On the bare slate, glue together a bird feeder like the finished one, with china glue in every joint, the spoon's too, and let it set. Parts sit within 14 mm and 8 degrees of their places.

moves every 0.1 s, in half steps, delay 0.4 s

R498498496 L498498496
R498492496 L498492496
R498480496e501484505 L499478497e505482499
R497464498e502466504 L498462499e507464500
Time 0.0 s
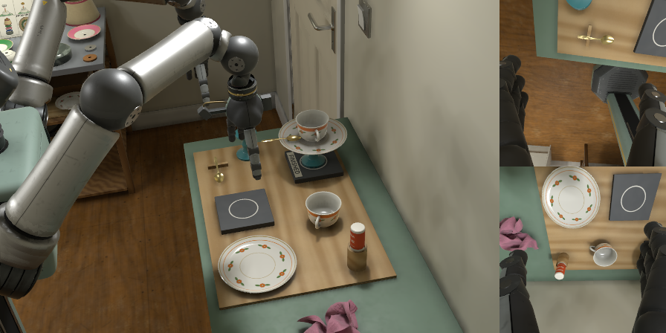C537 R486705533500600499478501598126t500425645i523574647m500574647r477574647e435631473 L453718629499600499522500403126t500576645i523426647m500426647r477426647e378635622

R498452496e501458505 L498452496e505456499
R498450496e499460509 L498450496e506456497
R499456497e500462507 L498454496e505458499
R499468497e505466503 L498466499e506466501
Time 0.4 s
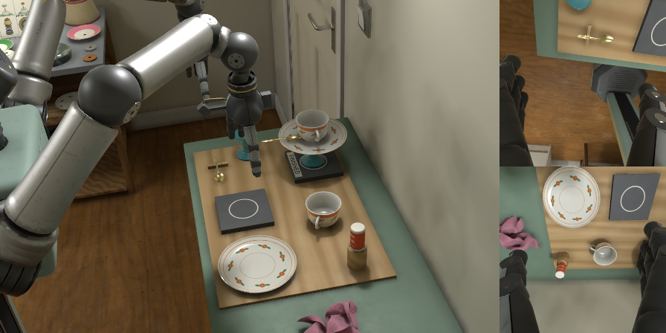C537 R486702533500600499478501598126t500425645i523574647m500574647r477574647e435629473 L453715629499600499522499403126t500576645i523426647m500426647r477426647e378633622

hold
hold
hold
R497496498
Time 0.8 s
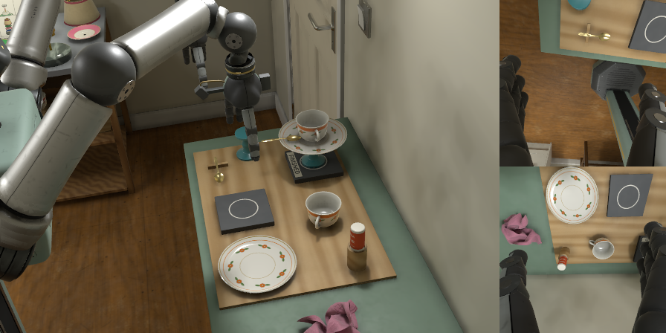C537 R486692533500600499478501598126t500425645i523574647m500574647r477574647e435619473 L453705629500600499522500403126t500576645i523426647m500426647r477426647e378623622

hold
B500501500
B503507499
B509518497
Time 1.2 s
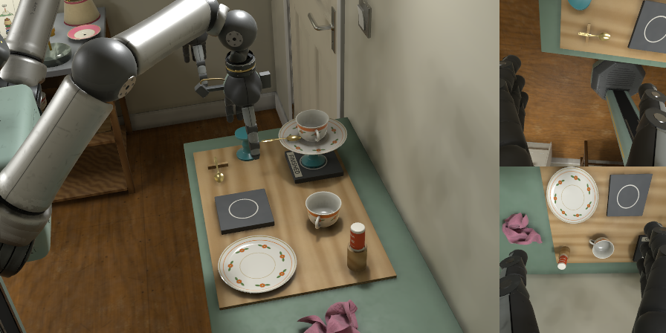C537 R486692533500600499478501598126t500425645i523574647m500574647r477574647e435617473 L453704629499600499522499403126t500576645i523426647m500426647r477426647e378621623

B515531495
B520542493
L500504509 B524550492
B526554491
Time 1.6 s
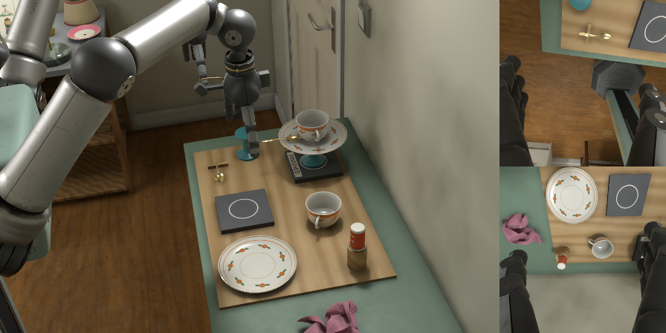C537 R486691534500600500478500598126t500425645i523574647m500574647r477574647e435617474 L453703630500600500522500402126t500576645i523426647m500426647r477426647e378621624

B525554492
B523549492
B520542493
B516533494
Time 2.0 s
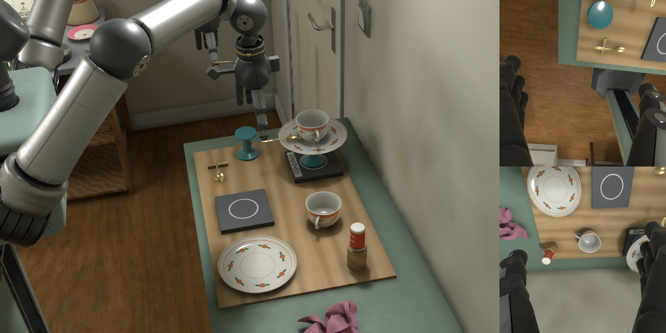C537 R492692553500600499480501598126t500425645i523574647m500574647r477574647e439618491 L462704649499600499520500402126t500576645i523426647m500426647r477426647e386621641

B510521496
B504509499
hold
hold
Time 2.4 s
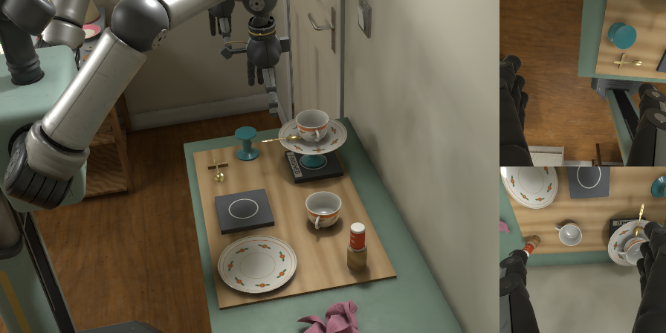C537 R498692572500600499483501598126t500425645i523574647m500574647r477574647e444617512 L470704669499600499518499402126t500576645i523426647m500426647r477426647e394621664

hold
hold
R502502505
hold
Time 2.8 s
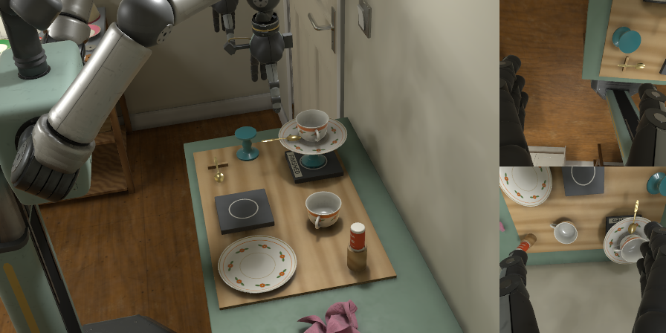C537 R499691575500600499483501599126t500425645i523574647m500574647r477574647e445617517 L471704672499600499517500402126t500576645i523426647m500426647r477426647e396621669

hold
hold
hold
hold
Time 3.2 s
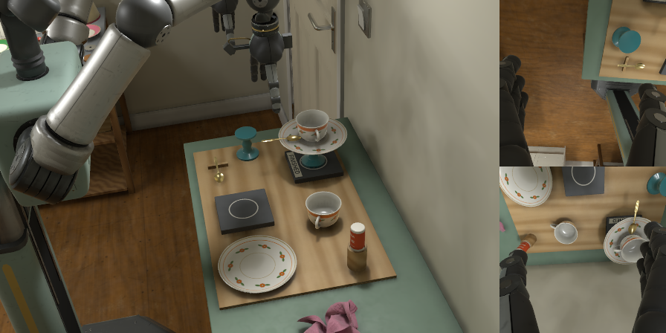C537 R499692575500600499483501599126t500425645i523574647m500574647r477574647e445617518 L471704673499600499518499402126t500576645i523426647m500426647r477426647e396621669

L496500503500498500500
R498500499 L490498511499490497500
L483496520497480496500
L471496530496470495500
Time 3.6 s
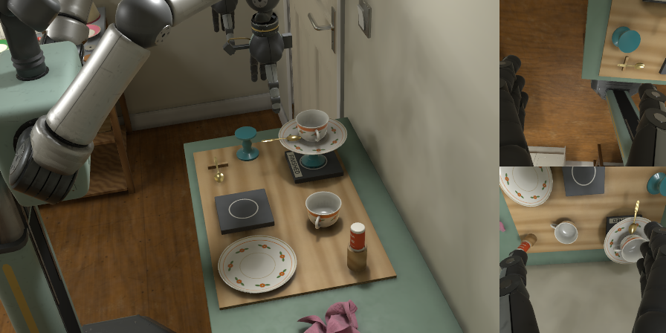C537 R499691575500600499483501599126t500425645i523574647m500574647r477574647e445617517 L471704672499600499517500402126t500576645i523426647m500426647r477426647e396621669

L464500540494462495500e457514527
L458506544490454493500e448520532
L453514543488446492500e440532539
L451522540486440493500e435544543
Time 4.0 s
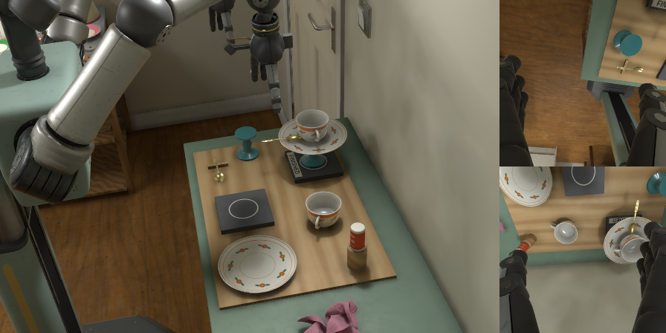C537 R499692575500600499483501599126t500425645i523574647m500574647r477574647e445617518 L469704676501600498528498404126t500576645i523426647m500426647r477426647e393622672

L452530532480438494500e437552544
L453542521477436497500e440564543
L460552509471436499500e442576543
L471558492469438500500e451586538
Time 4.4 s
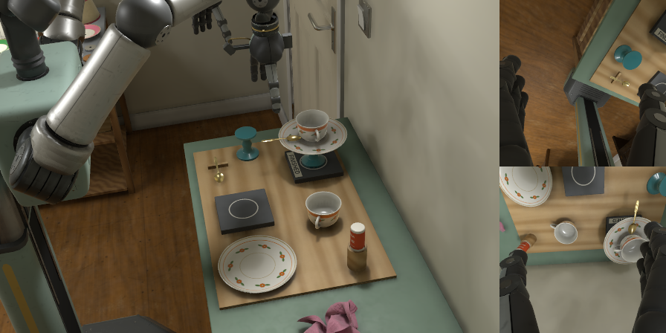C537 R499692575500600499483501599126t500425645i523574647m500574647r477574647e445617518 L460707685509599492561488421126t500576645i523426647m500426647r477426647e381628679

L481562475467440503500e462594535
L492562458465444507500e477594528
L504560444464450509500e486596524
L514552433466456510500
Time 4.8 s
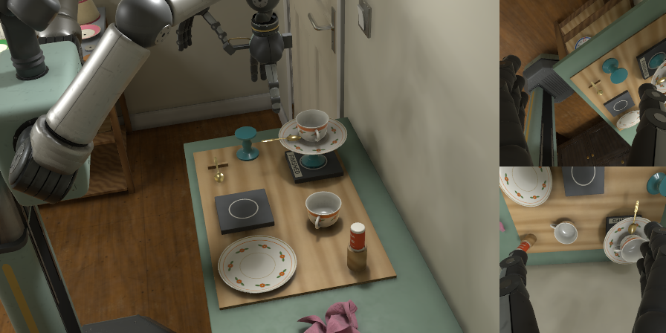C537 R499692575500600499483501599126t500425645i523574647m500574647r477574647e445617517 L451717689518596479589475462126t500576645i523426647m500426647r477426647e366642689

L518544424468464511500e509590513
L522538417470470511500
L525528416472474511500e523578503
L525520421474480511500e530562499
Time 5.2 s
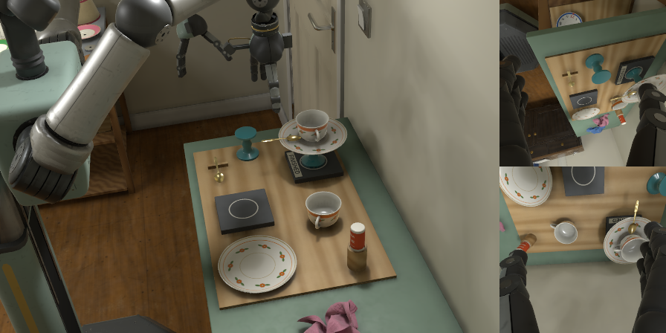C537 R499692575500600499483501599126t500425645i523574647m500574647r477574647e446617517 L452730679525589462597476507126t500576645i523426647m500426647r477426647e360664696

L522510430479484510500e530554498
L519506436485488508500e533550497
L514504451487492507500e527538496
L508500466491496504500
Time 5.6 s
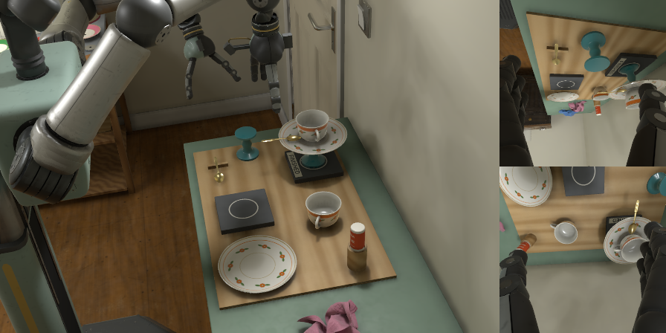C537 R499692575500600499483501599126t500425645i523574647m500574647r477574647e445617517 L457738661527582449594489533126t500576645i523426647m500426647r477426647e363682698

L503498481
hold
hold
hold
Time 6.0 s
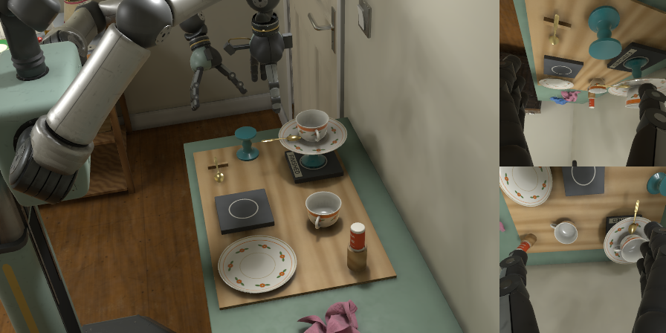C537 R499692575500600499483501599126t500425645i523574647m500574647r477574647e445617517 L462739649526577442591499541126t500576645i523426647m500426647r477426647e369692697

L497498496
R499502493501500498500t500502500i500498500m500498500r500498500 L500500496502498501500t500497500i500503500m500503500r500503500
R502512479504498493500t500506500i500494500m500494500r500494500 L505504494507500504500t500494500i500506500m500506500r500506500e524512497
R505520464507494486500t500509500i500491500m500491500r500491500 L513508488515502505500t500491500i500509500m500509500r500509500e547514495
R507524454509492482500t500510500i500490500m500490500r500490500 L517510484521502508500t500490500i500510500m500510500r500510500e559506494
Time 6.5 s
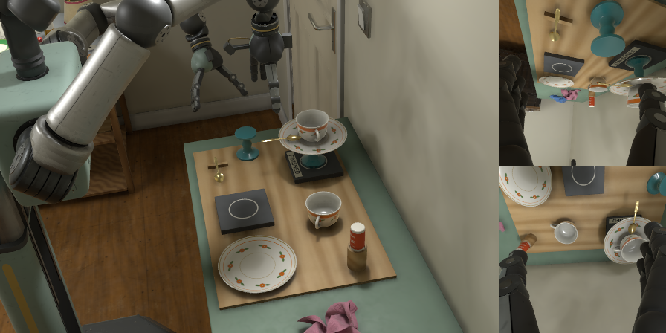C537 R499692575500600499483501599126t500425645i523574647m500574647r477574647e445617517 L462739647526577441591500541126t500576645i523426647m500426647r477426647e370694697

R507528452510494480500t500510500i500490500m500490500r500490500 L518512482522502509500t500490500i500510500m500510500r500510500e556490495
R506528454510494480500t500508500i500490500m500490500r500490500 L519514485522502509500t500492500i500511500m500511500r500511500e558470496
R505528455510492480500t500506499i500489499m500489499r500489499 L518514487522504509500t500494500i500511500m500511500r500511500e559462494
R506528454509492478500t500506499i500489499m500489499r500489499 L518514487523504507500t500494500i500504500m500504500r500504500e563460491
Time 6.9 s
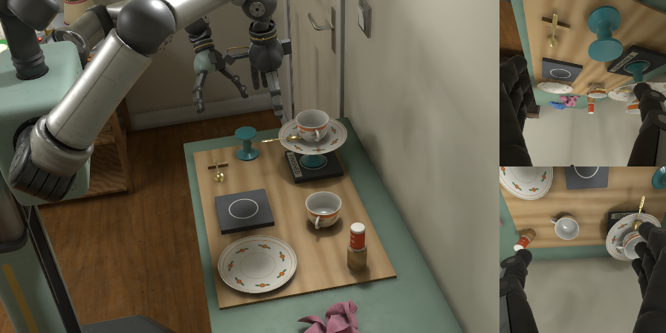C537 R500694572505600502481499598120t500430645i523568647m500568647r477568647e448617509 L464741647524580445591500541120t500570645i523432647m500432647r477432647e375695696

R508532448510492476500t500506500i500489500m500489500r500489500 L520516483527502509500t500493500i500504500m500504500r500504500e570454486
R511538438513490475500t500507499i500489500m500489500r500489500 L524518479529502513500t500493500i500503500m500503500r500503500e586446476
R513544430515490471500t500508499i500489500m500489500r500489500 L530520477531504514500t500499500e594442465
R514546429515488470500t500510500i500488500m500488500r500488500 L532522476534504513500t500503499i500499500m500499500r500499500e601440451
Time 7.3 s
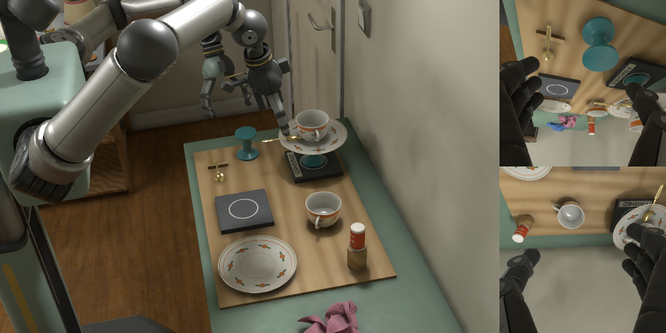C537 R503701561522597511474495597095t500441645i523553647m500553647r477553647e450618489 L469745643516591461593500538095t500560646i523447647m500447647r477447647e387690695

R511546429515488470500t500510500i500495500m500495500r500495500e495568390 L526522480534504513500t500500499i500501500m500501500r500501500e595444445
R512544432514490469500t500510500i500495500m500495500r500495500e495588385 L519516485527502509500t500496500e577456450
R513546430514490469500t500510500e487610381 L512512490519502507500t500486500i500507500m500507500r500507500e554472460
R512544432515488467500t500510500e470628377 L505504496t500499500i500500499m500500499r500500499
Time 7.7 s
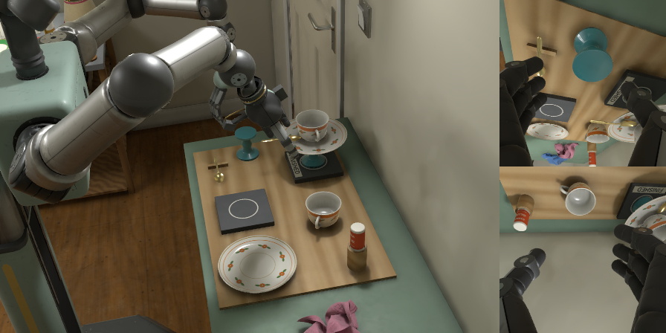C537 R506710548540589522466492594075t500448645i523541646m500541646r477541646e450623468 L475750640507598482594500535087t500555646i523449647m500449647r477449647e404678690

R513546430515488467500t500505500i500496500m500496500r500496500e449640380 Lt500499500i500501500m500501500r500501500
R514546429515490467500t500501500i500500501m500500501r500500501 Li500498500m500498500r500498500
R513546430515490470500t500502500i500500501m500500501r500500501
R514544433515488470500i500501500m500501500r500501500 L498500499
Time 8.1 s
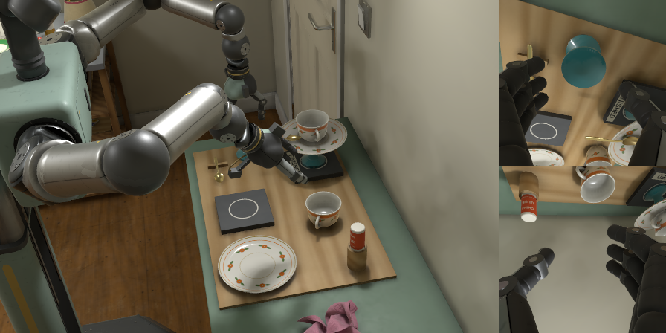C537 R509719535554577533457491590060t500457645i523535646m500535646r477535646e448641443 L479753638500600499594500534083t500552645i523451647m500451647r477451647e420669680

R517546430514488469500e413586451 Le503502499
R517546430513490466500e428564470
R519546436513490466500e459536488
R527550451514490469500e503524504
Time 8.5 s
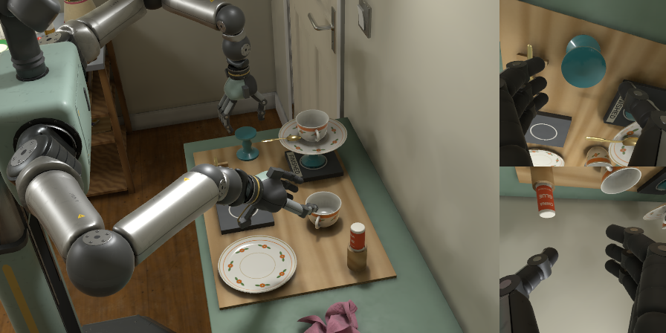C537 R513730519568556548447492584054t500462645i523534647m500534647r477534647e432669420 L479753638500600500594500533083t500551645i523451647m500451647r477451647e421668680

R537554476510492476500e544524520
R550560512505494487500e578528535
R553560536
R545546539
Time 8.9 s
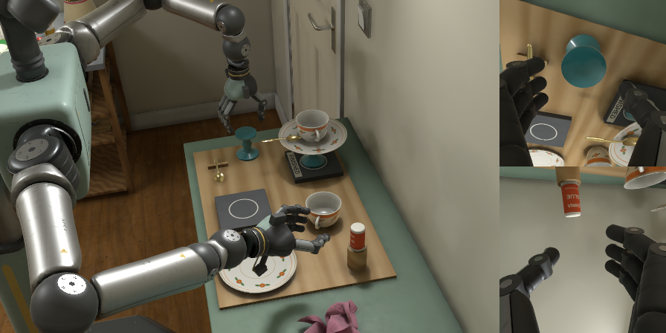C537 R518741504574534558439498579053t500464645i523534647m500534647r477534647e417683412 L479753637500600500594500533082t500551645i523451647m500451647r477451647e421669680

R528528528
R511510514
hold
hold
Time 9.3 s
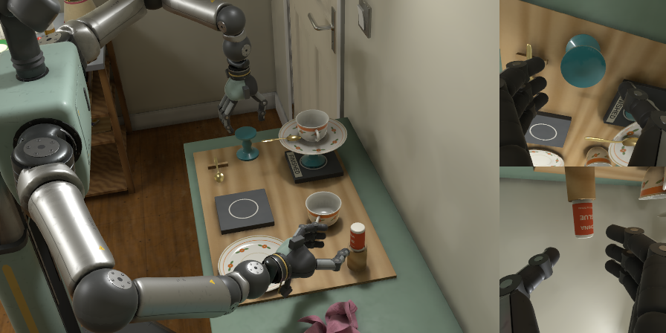C537 R529754507574526562436500577053t500464645i523534647m500534647r477534647e430688418 L479753637500600500594500533082t500551645i523451647m500451647r477451647e421668680

hold
hold
hold
L496498503
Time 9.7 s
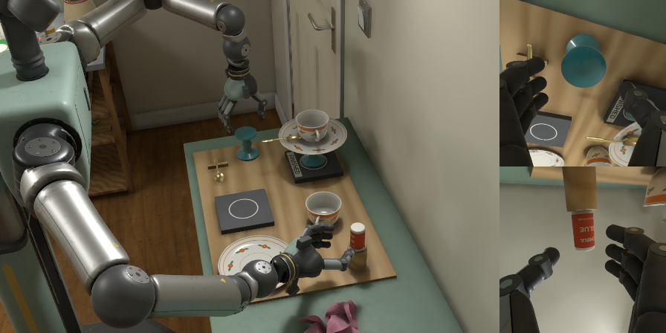C537 R532756510574526562436500577053t500464645i523534647m500534647r477534647e436691422 L479753637500600500594500533082t500551645i523451647m500451647r477451647e421668680

hold
R497496501
hold
hold
R504502506 L496526503e505496496
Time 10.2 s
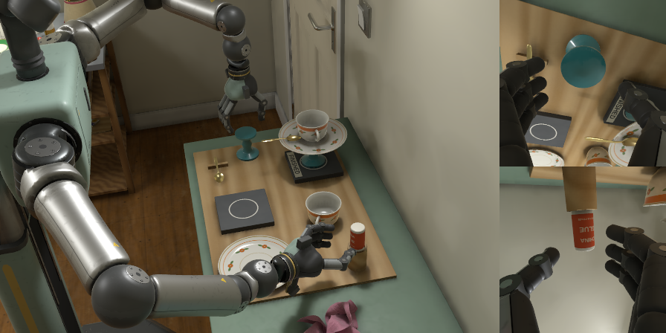C537 R532756510574526562436500577053t500464645i523534647m500534647r477534647e436691422 L479753638500600500594500533082t500551645i523451647m500451647r477451647e421668680

R512504513 L495550504e508498493
R520508522 L498548504e507498495
R528510525 L499532502e508498493
R527510527 L498514499501500498500
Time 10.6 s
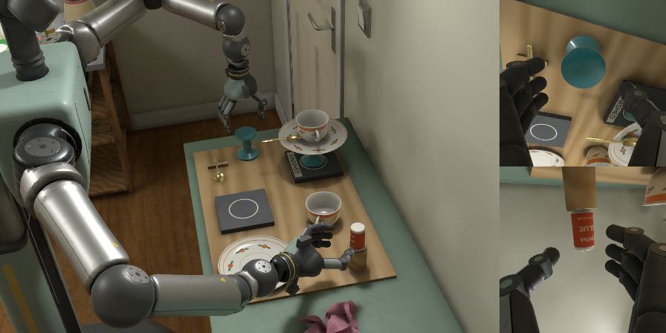C537 R532756510574526562436500577053t500464645i523534647m500534647r477534647e436690422 L479753638500600499594500533082t500551645i523451647m500451647r477451647e421668680

R525508526
R520506522
R515506514 L497498501
R507502508
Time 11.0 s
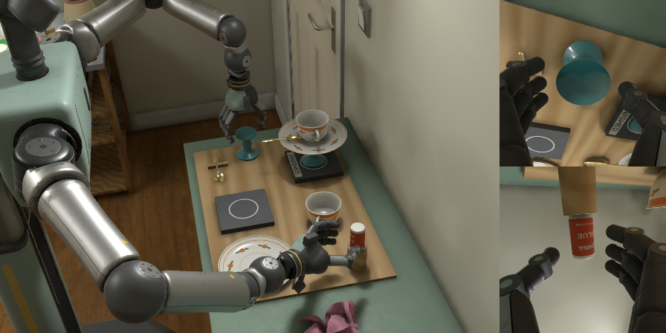C537 R536758514574526562436500577053t500464645i523534647m500534647r477534647e441692426 L479763638500600500594500534082t500551645i523451647m500451647r477451647e422668679

hold
hold
hold
hold
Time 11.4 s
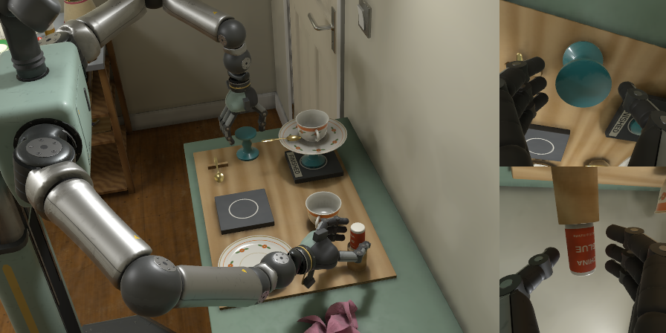C537 R541760519574526562436500577053t500464645i523534647m500534647r477534647e446694430 L479763638500600500594500533082t500551645i523451647m500451647r477451647e422668679

R499500502t500502500i500498500m500498500r500498500 L497500501t500497500i500502500m500502500r500502500
R501500503t500505500i500495500m500495500r500495500 L497502501t500494500i500505500m500505500r500505500e505494496
Rt500509500i500491500m500491500r500491500 Lt500491500i500508500m500508500r500508500e505492496
Rt500511500i500489500m500489500r500489500 Lt500489500i500511500m500511500r500511500
Rt500512500i500488500m500488500r500488500 Li500512500m500512500r500512500
Rt500512500i500488500m500488500r500488500 Li500512500m500512500r500512500
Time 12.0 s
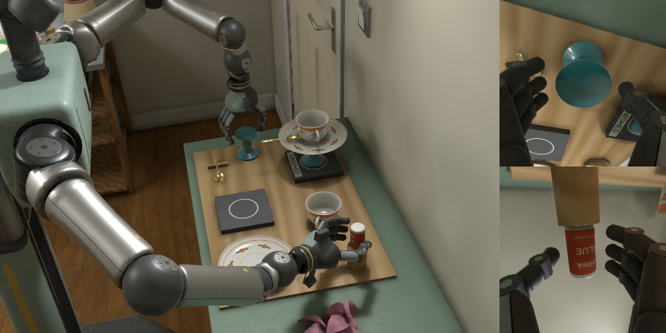C537 R542760519574526562436500577052t500464645i523534647m500534647r477534647e447695431 L479763638500600500594500533082t500551645i523451647m500451647r477451647e422668679

Rt500502500i500499500m500499500r500499500 Lt500501500i500512500m500512500r500512500
Rt500506498i500500499m500498499r500498499 Lt500498500i500499500m500501500r500499500
Rt500511495i500498498m500497497r500496497 Lt500492498i500499499m500502499r500499499
Rt500513495i500496498m500494498r500494498 Lt500485498i500500499m500503499r500500499
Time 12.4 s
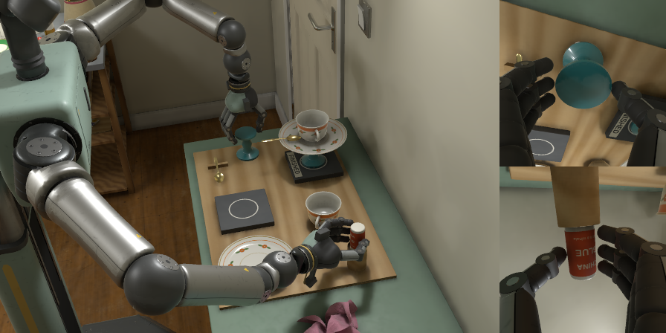C537 R542760520574526562436500577032t500474645i523523647m500523647r477523647e447695431 L479764638500600500594500533062t500541645i523461647m500461647r477461647e422667679

Rt500514495i500493498m500491497r500492497 Li500503499m500506499r500503499
Rt500513496m500491498r500491498 Lt500486498i500505500m500511499r500505500
Li500506499m500514498r500506499
Rr500492498 Lt500487498
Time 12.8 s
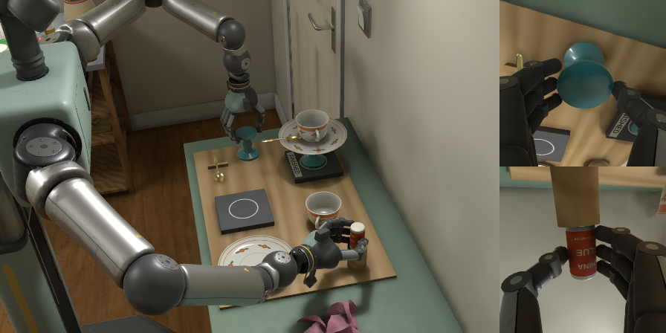C537 R542760520574526562436500577028t500476645i523521646m500522647r477522647e447695431 L479764638500600500594500533060t500541645i523467647m500464647r477467647e422667679

R498496499 L498498499
R498484499 L498490499
R497468501 L497480496e504480493
R497452501 L489472478e506470488
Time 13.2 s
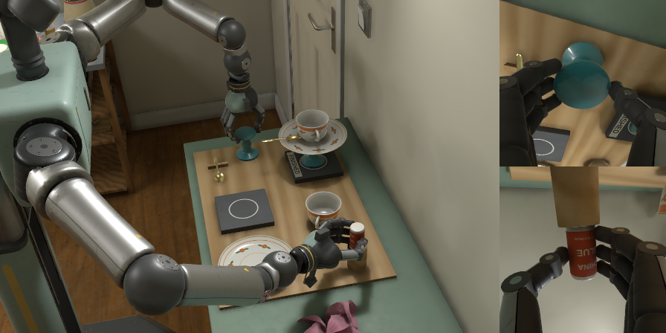C537 R542760520574526562436500577027t500477645i523520646m500521647r477521647e447694431 L479764638500600500594500533057t500538645i523469646m500462647r477469646e422667679

R497440501 L476470459e505474489
R494436504 L469472446e510476485
R483440512501498498500 L470474440e516468477
R459460533501486498500 L474478437499498502500e521470472
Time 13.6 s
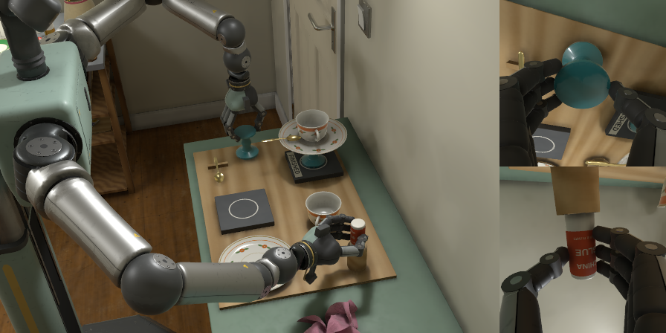C537 R542756520574526561436500577026t500477645i523519646m500521647r477521647e446693430 L478761638500600500594500534057t500538645i523469646m500462647r477469646e422665678

R435480552500472500500 L479482435499492502500e525482472
R421492563500468500500 L486488439500482500500e528494472
R416496567500468500500 L492490444500472500500e529496470
R419500567500468500500 L496494446498466499500e530498468
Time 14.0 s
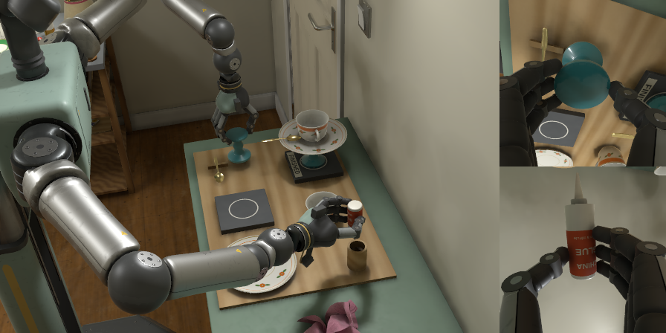C537 R539744522573525563435500576026t500477645i523519646m500521647r477521647e442688426 L473756626500600500594500534057t500538645i523469646m500462647r477469646e423658675

R417500570500468500500 L500494446498466499500e530490464
R415502569500468500500 L499496457499474502500e524484465
R417500566500468500500 L499494470499482502500e516486472
R419500567500468500500e527498523 L499496484498490499500
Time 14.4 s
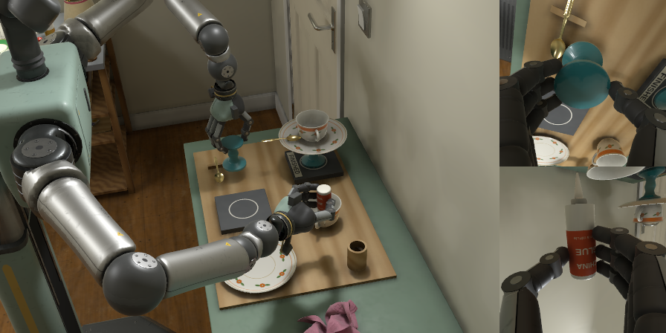C537 R522742535557526578419500559026t500477645i523519646m500521647r477521647e441687425 L470754613500600501588500548057t500538645i523469646m500462647r477469646e429656669

R418506568500468500500i500496499e533498528
R421520567500470500500
R422532566500470500500 L496498503500500500500
R426542561500472500500
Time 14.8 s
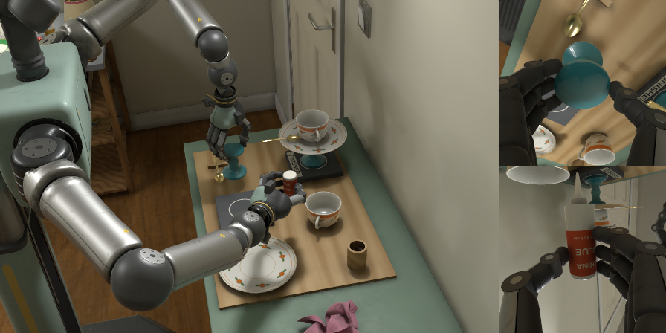C537 R504743550537526589408500538026t500477645i523519646m500521647r477521647e444687427 L471753604500600500578500563057t500538645i523469646m500462647r477469646e434653662

R430544559500472500500
R442536547500478500500
R456526534500484500500
R477512515
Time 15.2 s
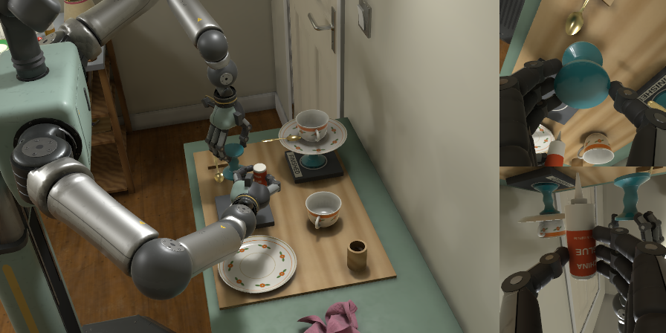C537 R489747563518526595402500519026t500477645i523519646m500521647r477521647e451688433 L471753604500600500577500564057t500538645i523469646m500462647r477469646e434653662

R491502504498498499500
hold
R500498500
hold
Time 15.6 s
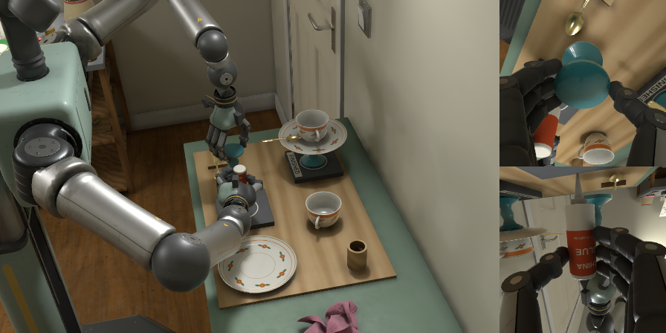C537 R475756574501525597400499501026t500477645i523519646m500521647r477521647e457694442 L471753604500600500577500564057t500538645i523469646m500462647r477469646e434653662

R501502498
R500506496e504496505
R501508494
R501506494
